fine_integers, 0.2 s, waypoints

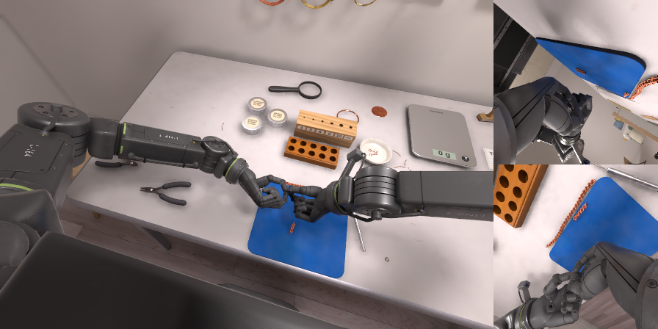R 383 -1 820, 13 94 -31, -3 -31 -95, 0, tips 14 33 91, 16 46 92, 6 36 62, -8 34 56, -18 33 50. L 387 -4 823, 30 -95 9, 87 31 39, 0, tips 15 -34 91, 16 -43 92, 5 -38 53, -8 -36 47, -19 -36 42. Camera 121 20 1324, 52 15 -84, 28 -96 0
38339,-81,81988,-18817,1125,-1034,0,1446,3265,9061,1554,4594,9183,555,3635,6246,-838,3386,5561,-1762,3265,4993,38719,-417,82340,11243,10175,-6970,0,1487,-3365,9052,1620,-4310,9179,548,-3805,5254,-819,-3603,4700,-1851,-3569,4235

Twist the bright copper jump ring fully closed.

38338,-69,81991,-18816,1125,-1030,0,1447,3447,9061,1637,4259,9164,550,3644,6267,-849,3381,5592,-1731,3262,5002,38721,-427,82339,11244,10177,-6968,19,1506,-3857,8829,1707,-3810,8853,548,-3732,5313,-825,-3612,4695,-1825,-3574,4222
